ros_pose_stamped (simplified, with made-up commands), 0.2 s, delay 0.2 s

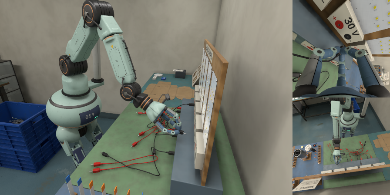R 644 -5 168, 85 13 -51, 38 -82 43, 3, tips 0 -10 145, 3 2 142, -11 9 146. Base. Camera 860 -543 556, -52 75 -40, 82 57 -1
pose: {position: {x: 0.6441, y: -0.0054, z: 0.1678}, orientation: {x: 0.820, y: 0.288, z: 0.486, w: 0.091}}
gripper: {position: 0.0028}
thumb: {thumb_x: 0.0000, thumb_y: -0.0105, thumb_z: 0.1447}
index: {index_x: 0.0030, index_y: 0.0017, index_z: 0.1422}
middle: {middle_x: -0.0114, middle_y: 0.0086, middle_z: 0.1457}
base: {forward: 0.0000, left: 0.0000, turn_left: 0.000}

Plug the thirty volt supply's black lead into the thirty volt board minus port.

pose: {position: {x: 0.6610, y: -0.0109, z: 0.1727}, orientation: {x: 0.777, y: 0.381, z: 0.500, w: 0.033}}
gripper: {position: 0.0109}
thumb: {thumb_x: -0.0020, thumb_y: 0.0126, thumb_z: 0.1287}
index: {index_x: -0.0040, index_y: -0.0024, index_z: 0.1382}
middle: {middle_x: 0.0145, middle_y: -0.0175, middle_z: 0.1187}
